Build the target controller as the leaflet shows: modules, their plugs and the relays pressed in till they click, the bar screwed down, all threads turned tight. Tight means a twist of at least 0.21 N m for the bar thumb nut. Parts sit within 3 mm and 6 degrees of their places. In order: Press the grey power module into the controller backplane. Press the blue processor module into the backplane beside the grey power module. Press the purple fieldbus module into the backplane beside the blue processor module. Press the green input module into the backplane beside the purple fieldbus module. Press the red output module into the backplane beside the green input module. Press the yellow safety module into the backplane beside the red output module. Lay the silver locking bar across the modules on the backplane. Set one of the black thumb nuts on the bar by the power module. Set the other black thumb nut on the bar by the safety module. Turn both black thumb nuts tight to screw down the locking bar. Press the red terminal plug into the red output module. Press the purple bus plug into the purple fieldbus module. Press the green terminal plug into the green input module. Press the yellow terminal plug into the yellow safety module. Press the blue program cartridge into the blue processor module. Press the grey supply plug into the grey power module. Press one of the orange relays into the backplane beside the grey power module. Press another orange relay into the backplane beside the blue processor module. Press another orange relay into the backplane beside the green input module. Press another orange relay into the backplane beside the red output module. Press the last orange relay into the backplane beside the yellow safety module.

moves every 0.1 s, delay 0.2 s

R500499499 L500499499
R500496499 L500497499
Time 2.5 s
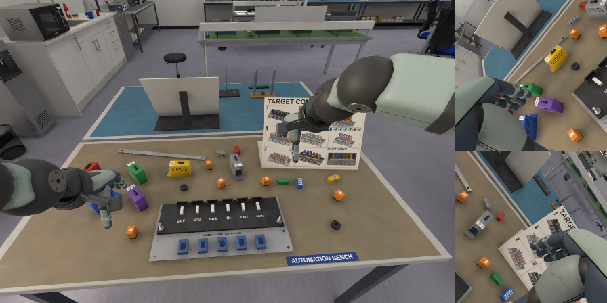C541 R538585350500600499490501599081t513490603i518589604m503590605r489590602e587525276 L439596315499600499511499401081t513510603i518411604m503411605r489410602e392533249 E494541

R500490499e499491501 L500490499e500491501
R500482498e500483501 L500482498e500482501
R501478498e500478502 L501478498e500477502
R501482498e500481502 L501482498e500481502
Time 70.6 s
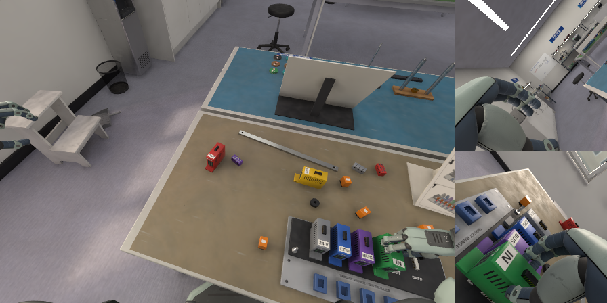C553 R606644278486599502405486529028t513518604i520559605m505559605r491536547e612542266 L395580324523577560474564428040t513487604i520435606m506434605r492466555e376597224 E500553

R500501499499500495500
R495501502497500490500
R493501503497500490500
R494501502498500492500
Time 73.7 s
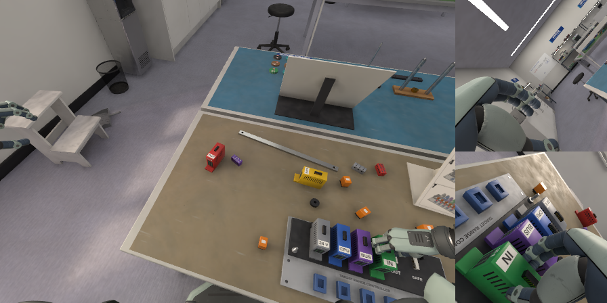C553 R604649279500600500404500530028t512517604i520558605m506558605r491537547e606541274 L395580324523577560474564428040t513487604i520435606m506434605r492466555e376597224 E500553

Ri499501500m500501500
Rt500500499i500501500m500501500
Rt500500499i500501500m500501500
R500497500t500498500i500503500m500503500
R497487502t501494500i500507500m500508500r500499502
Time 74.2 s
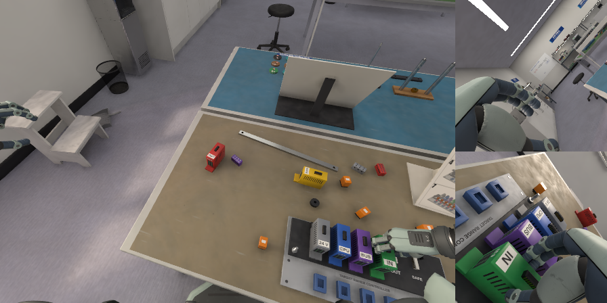C553 R604649279500600500404500529033t512515604i520560606m505560606r491537547e606541274 L395580324523577560474564428040t513487604i520435606m506434605r492466555e376597224 E500553

R491477506t501496500m500509499r500498505
R477476516t501499501i500503500m500505500r500498506
R464483526500501500500m500500499r500499505
R457492532t500502500m500498500r500499504
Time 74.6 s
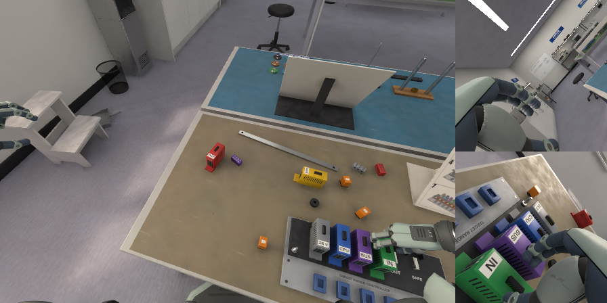C553 R600642282500600500404500529044t513511604i520566606m505568605r492535551e600534276 L395580324523577560474564428040t513487604i520435606m506434605r492466555e376597224 E500553

R455497534500501501500t500499500i500502500m500501500
R455499534500502501500t500495500i500506500m500505501
R455499534t500493500i500507500m500507500
R455499533500503500500
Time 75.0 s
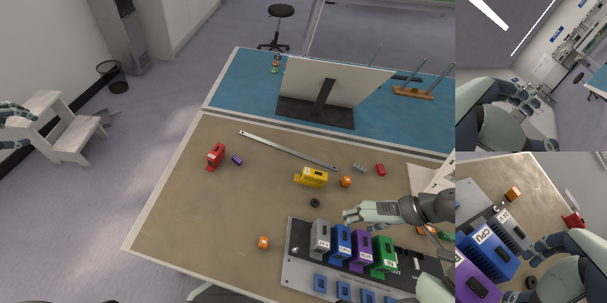C553 R580640298500600499405500532048t513509605i520569606m505570605r492534555e589530282 L395580324523577560474564428040t513487604i520435606m506434605r492466555e376597224 E500553

R454499534500503500500i500503500
R456500534500503500500
R456500534501503500500
R456499534501504500500
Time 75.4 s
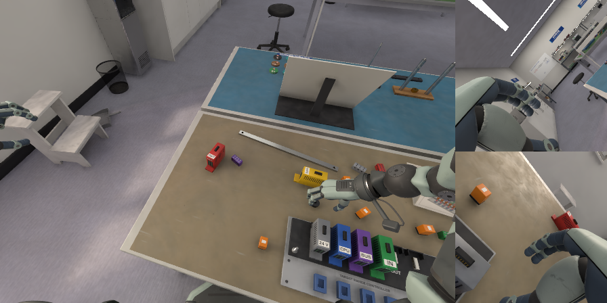C553 R563640311500600499406501535055t513505605i520573606m505573605r492534555e578529288 L395580324523577560474564428040t513487604i520435606m506434605r492466555e377597224 E500553

R455499534501504501500
R455499534501505501500
R456499534500505500500
R456499534500504500500
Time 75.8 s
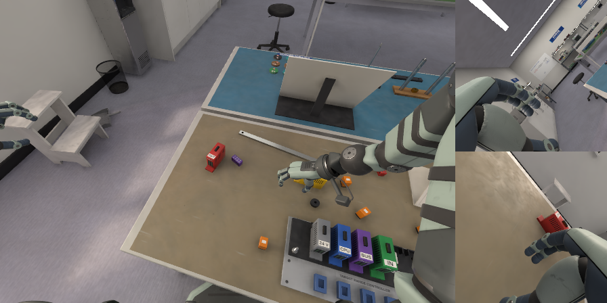C553 R544640325500600500409500540056t513505605i520574606m505573605r492534555e566530293 L395580324523577560474564428040t513487604i520435606m506434605r492466555e377597224 E500553

R455499534501504500500
R455499534501504500500
R456499534
R457499534500503501500
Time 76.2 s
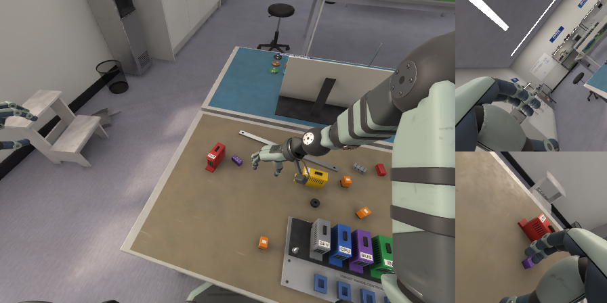C553 R523640342501600500411501546056t513505605i520574606m505573605r492534555e554533297 L395580324523577560474564428040t513487604i520435606m506434605r492466555e377597224 E500553

R456499534
R456499533501502500500
R456499533501502500500
R461499530
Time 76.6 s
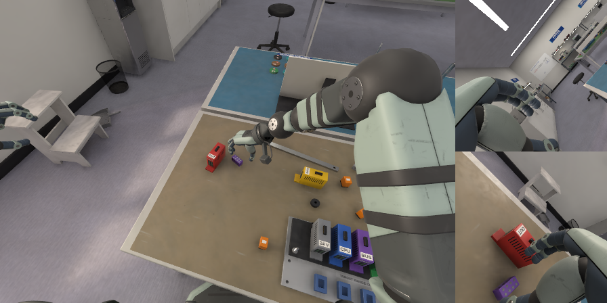C553 R506640354500600499413500549056t513505605i520574606m505573605r492534555e544540300 L395580324523577560474564428040t513487604i520435606m506434605r492466555e377597224 E500553

R467500526
R476504518501501500500
R485508511
R494506504
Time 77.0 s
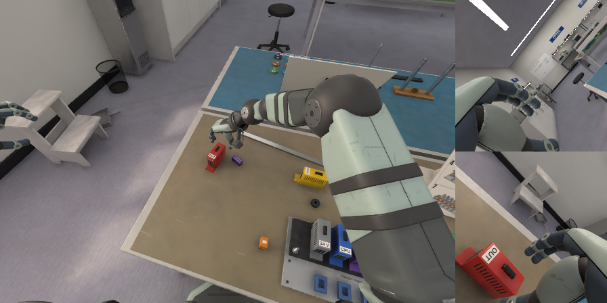C553 R492640365500600500414500550056t513505605i520574606m505574605r492534555e538550303 L395580324523577560474564428040t513487604i520435606m506434605r492466555e377597224 E500553

R499501501
hold
hold
R499507497t500502500i500499500m500498500
R497515495500501500500t500505500i500496500m500495500
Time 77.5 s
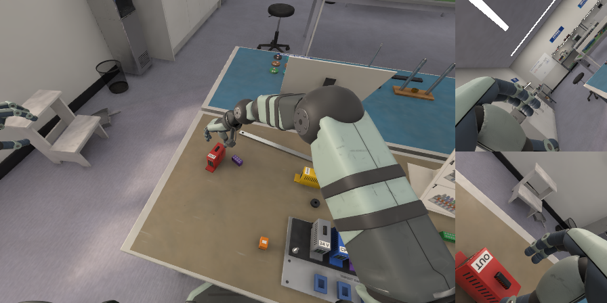C553 R490642367500600500414500551056t513505605i520574606m505574605r492534555e537553304 L395580324523577560474564428040t513487604i520435606m506434605r492466555e377597224 E500553

R497520494
R499522496500501500500t500505500i500496500m500495500
R500518498t500504500i500496500m500495500
R501514498t500504500i500496500m500495500
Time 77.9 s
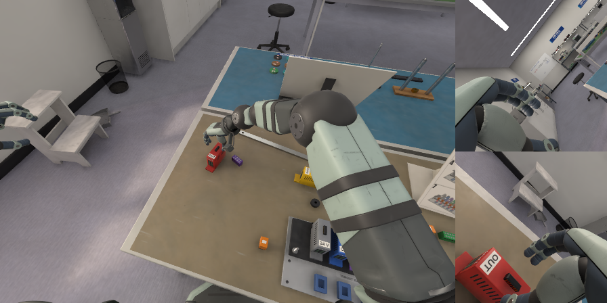C553 R488649365500600500414500551048t513509605i520570606m505569605r492534555e535558305 L395580324523577560474564428040t513487604i520435606m506434605r492466555e377597224 E500553

Rt500504500i500495500m500495500
Rt500504500i500495500m500495500
R501499499t500504500i500495500m500495500
Rt500504500i500494500m500495500
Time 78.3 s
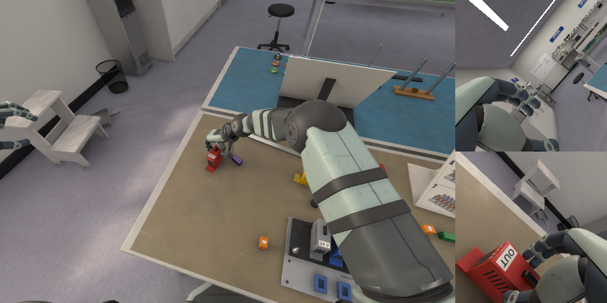C553 R488654365500600500414500552038t513514605i520565606m505563605r492534555e535561305 L395580324523577560474564428040t513487604i520435606m506434605r492466555e377597224 E500553

Rt500504500i500494500m500495500
Rt500499500i500494500m500501500
Rt500505499i500497499m500498499
Rt501515497i499494498m500494498r500501498
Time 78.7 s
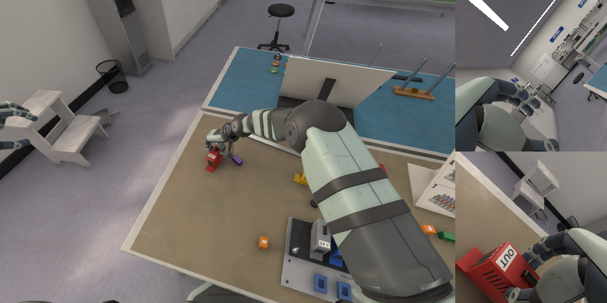C553 R488654365500600500414500552031t513515605i520559606m505560606r492534555e535561306 L395580324523577560474564428040t513487604i520435606m506434605r492466555e377597224 E500553

Rt502524494i499491497m500490497r500500497
Rt502524493i499489497m500489496
R502493498i499488497m499489496r500500498
R504483497m499488496r500500498
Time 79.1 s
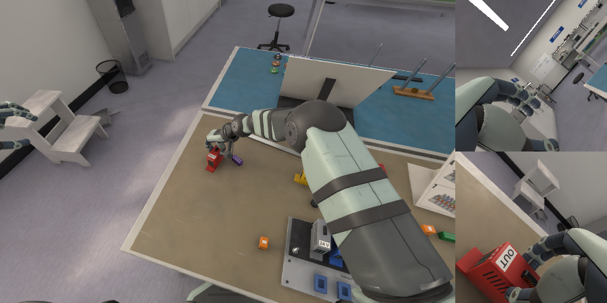C553 R488654365500600500414500552029t513518604i520559605m506559605r492534553e535561306 L395580324523577560474564428040t513487604i520435606m506434605r492466555e377597224 E500553

R511474493r500500498
R522470485500498501500r500500498
R532472479500495501500
R538476476501492501500r500501498
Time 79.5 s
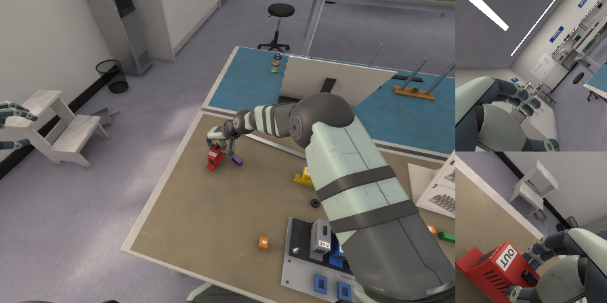C553 R491647363500600500414500552028t513518604i520559605m505559605r492534551e538551303 L395580324523577560474564428040t513487604i520435606m506434605r492466555e377597223 E500553

R541478475501489502500
R540479474501487502500
R540480474501485502500r500501498
R539481475501484502500
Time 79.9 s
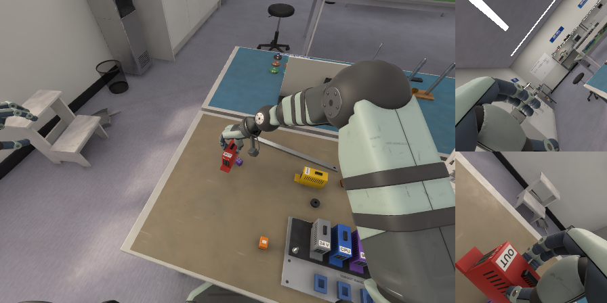C553 R508636353497600502407497538028t513518604i520559605m505559605r492535549e547539300 L395580324523577560474564428040t513487604i520435606m506434605r492466555e377597224 E500553

R537482477500486503500
R533483479500488502500
R527486482500491501500
R521489486500494501500
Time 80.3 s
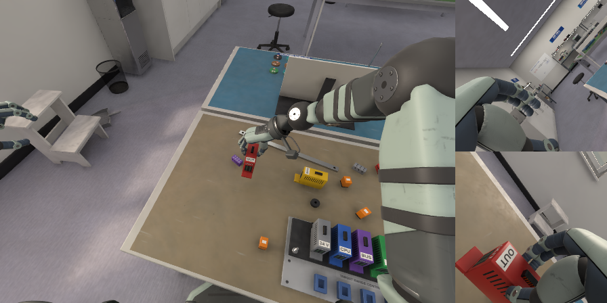C553 R522629344494600502402494521028t513518604i520559605m505559605r491536547e558533296 L395580324523577560474564428040t513487604i520435606m506434605r492466555e377597224 E500553

R513493491
R507497495500499500500
hold
hold
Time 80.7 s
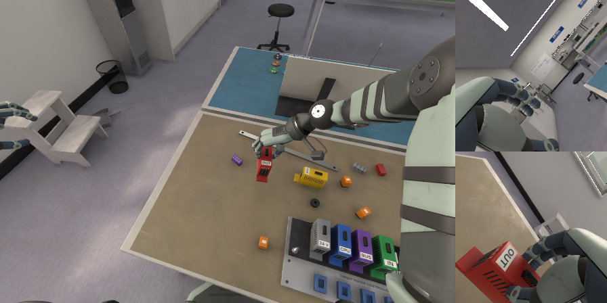C553 R529626340493600502401492513028t513518604i520559605m505559605r491536547e561530294 L395580324523577560474564428040t513487604i520435606m506434605r492466555e377597224 E500553

hold
B501500497
B502500488
B505499474
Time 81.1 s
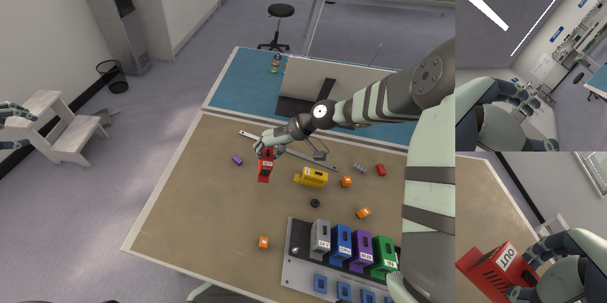C553 R529626340493600502401493513028t513518604i520559605m505559605r491536547e561530294 L395580324523577560474564428040t513487604i520435606m506434605r492466555e377597224 E500553

B508498460
B511498447
B512498438
B513497429
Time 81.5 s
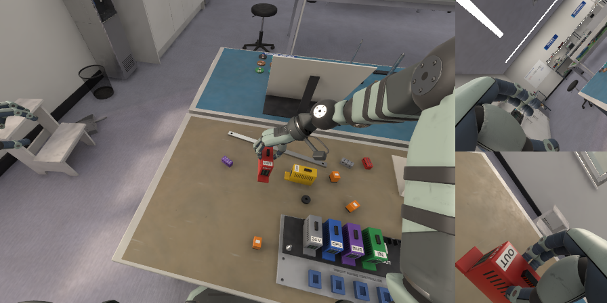C553 R529626340493600502401493513028t513518604i520559605m505559605r491536547e559530295 L395580324523577560474564428040t513487604i520435606m506434605r492466555e377597221 E500553

B514497425
B515497421
B515497422
B514497427
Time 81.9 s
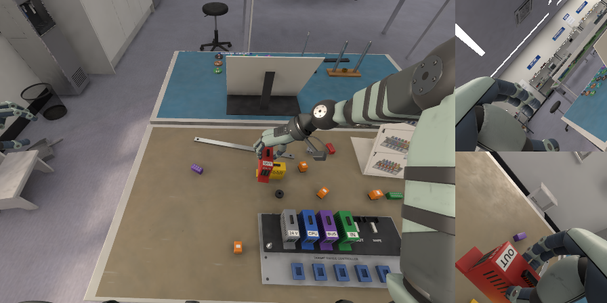C553 R529626340493600502401493513028t513518604i520559605m505559605r491536547e559530295 L395580324523577560474564428040t513487604i520435606m506434605r492466555e377597220 E500553

R501499499 B513497432
B512498440
B510498451
B507499462
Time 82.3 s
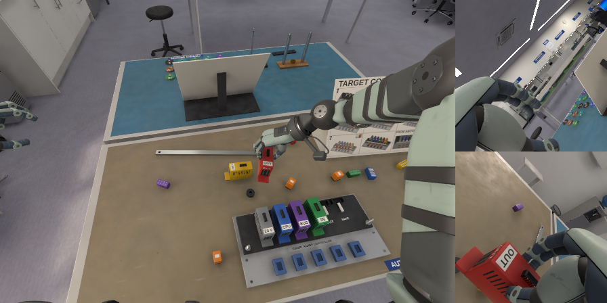C553 R529626339493600502401493513028t513518604i520559605m505559605r491536547e561530293 L395580323523577560474564428040t513487604i520435606m506434605r492466555e377597223 E500553

B504499476
B502500489
hold
hold
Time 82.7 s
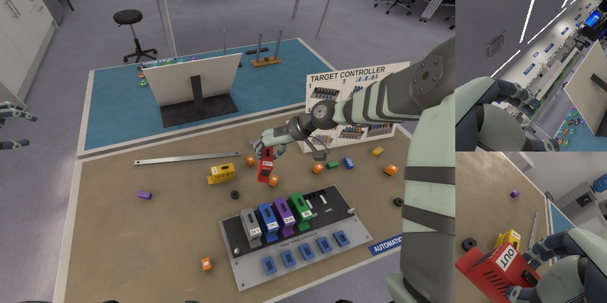C553 R529626339493600502401493513028t513518604i520559605m505559605r491536547e561530294 L395580323523577560474564428040t513487604i520435606m506434605r492466555e377597223 E500553

hold
hold
hold
hold
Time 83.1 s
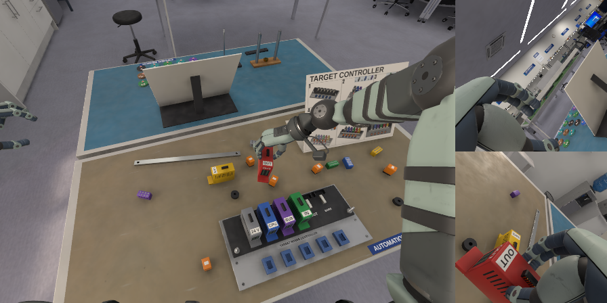C553 R529626340493600502401493513028t513518604i520559605m505559605r491536547e561530294 L395580324523577560474564428040t513487604i520435606m506434605r492466555e377597224 E500553

hold
hold
R507490495500499500500
R515483490500497501500
R528485482500495501500
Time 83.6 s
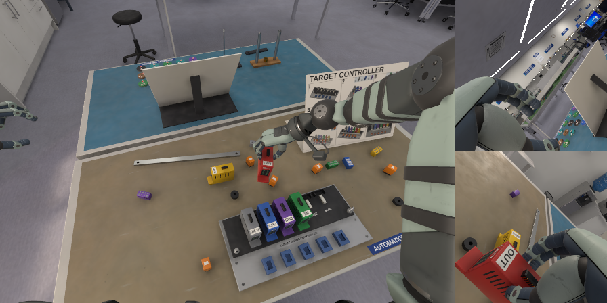C553 R529626340493600502401493513028t513518604i520559605m505559605r491536547e561529293 L395580324523577560474564428040t513487604i520435606m506434605r492466555e377597224 E500553

R539493475500493501500
R546498471500490502500
R547500470501487502500
R548501470500485502500
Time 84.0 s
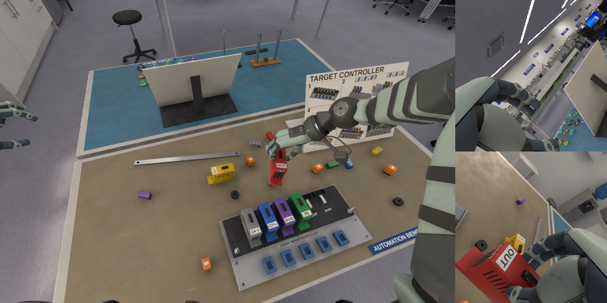C553 R542621332492600501400492505028t513518604i520559605m505559605r491536547e570526289 L395580324523577560474564428040t513487604i520435606m506434605r492466555e377597224 E500553

R546503471500485502500
R542513474500486502500
R537524477499487502500
R525533484499490501500
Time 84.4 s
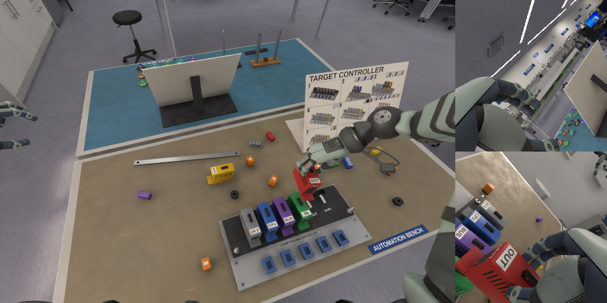C553 R563623319487599500402488482028t513518604i520559605m505559605r491536547e579529288 L395580324523577560474564428040t513487604i520435606m506434605r492466555e377597224 E500553

R514536492500493501500
R505532497
R501524498500498500500
R499512498
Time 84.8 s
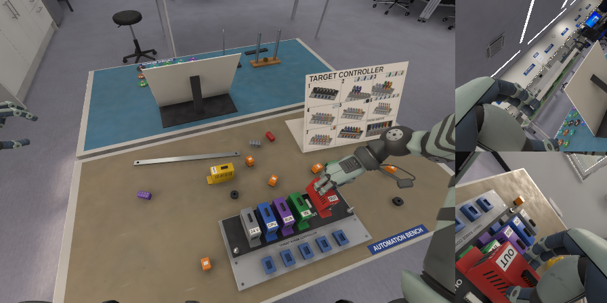C553 R569637315485599497405485471028t513518604i520559605m505559605r491536547e584541293 L395580324523577560474564428040t513487604i520435606m506434605r492466555e376597224 E500553

hold
R500499499
hold
R501500500
